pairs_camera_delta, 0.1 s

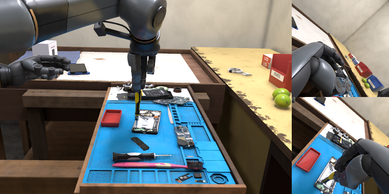R -21 -32 693, -4 92 40, 6 -39 92, 4, tips 17 35 123, 24 55 124, 6 56 124, -14 43 56. L -236 -82 762, 99 11 -2, -6 40 -91, 42, tips 17 -17 124, 26 -76 124, 6 -75 124, -13 -41 66. Camera 353, 3 -93 -36

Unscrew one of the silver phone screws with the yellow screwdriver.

R: position x=+1 y=+1 z=-1 rotation rx=-0.2 ry=+20.7 rz=+7.6 grip=-4 thumb thumb_x=+1 thumb_y=+11 thumb_z=-3 index index_x=+0 index_y=-5 index_z=-1 middle middle_x=+0 middle_y=-5 middle_z=-2 ring ring_x=+0 ring_y=+0 ring_z=+0 | L: position x=+0 y=+0 z=+0 rotation rx=+0.0 ry=+0.0 rz=+0.0 thumb thumb_x=+0 thumb_y=+0 thumb_z=+0 index index_x=+0 index_y=+0 index_z=+0 middle middle_x=+0 middle_y=+0 middle_z=+0 ring ring_x=+0 ring_y=+0 ring_z=+0
